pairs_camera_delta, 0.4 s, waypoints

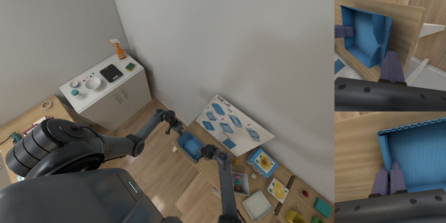R 254 323 854, 0 40 92, -71 -65 28, 9. L 112 185 888, 44 72 53, -55 -25 80, 0. Base. Camera 936, 0 -40 -92

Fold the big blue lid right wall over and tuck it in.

R: position x=-1 y=+0 z=+0 rotation rx=-0.2 ry=+0.1 rz=-0.1 grip=-9 | L: position x=+30 y=+19 z=-32 rotation rx=+7.1 ry=-6.4 rz=+2.8 grip=+28
